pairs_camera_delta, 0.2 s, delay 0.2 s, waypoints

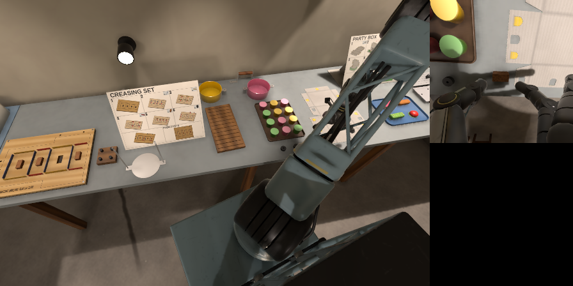R 563 -57 1061, 3 55 84, 98 -17 8, 59, tips 0 -43 176, 30 124 157, 0 40 178, -30 124 157. Base. Head -25 56. Camera 923, 0 -55 -83

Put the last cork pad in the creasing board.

position x=+0 y=+22 z=+33 rotation rx=+0.0 ry=-0.2 rz=-0.2 grip=-1 thumb thumb_x=+0 thumb_y=+0 thumb_z=+0 index index_x=+0 index_y=+0 index_z=+0 middle middle_x=+0 middle_y=+0 middle_z=+0 ring ring_x=+0 ring_y=+0 ring_z=+0 | base forward=+0 left=+0 turn_left=+0.0
